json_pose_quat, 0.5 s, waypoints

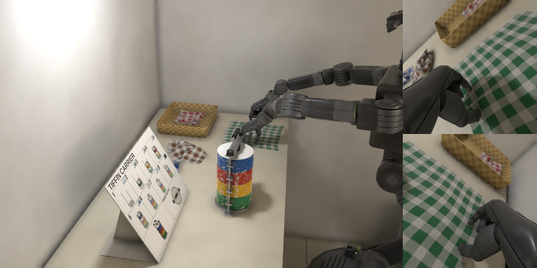R 674 -250 15, -1 6 -100, 95 33 1, 25, tips 15 18 124, 15 74 125, 6 43 75, -10 40 66, -21 39 60. L 616 -31 15, 2 -5 -100, -98 -19 -1, 25, tips 15 -18 125, 15 -73 126, 7 -44 74, -10 -40 66, -21 -39 60. Base. Camera -110 1662 954, 45 -77 -44, -86 -51 0
{"right": {"position": [0.674, -0.250, 0.015], "rotation": [0.021, -0.580, -0.814, -0.019], "gripper": 0.025, "thumb": [0.015, 0.018, 0.124], "index": [0.015, 0.074, 0.125], "middle": [0.006, 0.043, 0.075], "ring": [-0.010, 0.040, 0.066], "little": [-0.021, 0.039, 0.060]}, "left": {"position": [0.616, -0.031, 0.015], "rotation": [0.015, 0.772, -0.635, 0.022], "gripper": 0.025, "thumb": [0.015, -0.018, 0.125], "index": [0.015, -0.073, 0.126], "middle": [0.007, -0.044, 0.074], "ring": [-0.010, -0.040, 0.066], "little": [-0.021, -0.039, 0.060]}, "base": [0.000, 0.000, 0.000]}

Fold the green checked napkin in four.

{"right": {"position": [0.674, -0.250, 0.012], "rotation": [0.021, -0.580, -0.814, -0.020], "gripper": 0.007, "thumb": [0.015, 0.031, 0.123], "index": [0.016, 0.062, 0.124], "middle": [0.006, 0.043, 0.069], "ring": [-0.010, 0.040, 0.061], "little": [-0.020, 0.040, 0.056]}, "left": {"position": [0.616, -0.031, 0.012], "rotation": [0.014, 0.771, -0.636, 0.022], "gripper": 0.007, "thumb": [0.016, -0.031, 0.122], "index": [0.016, -0.061, 0.123], "middle": [0.007, -0.044, 0.069], "ring": [-0.010, -0.040, 0.061], "little": [-0.020, -0.039, 0.057]}}
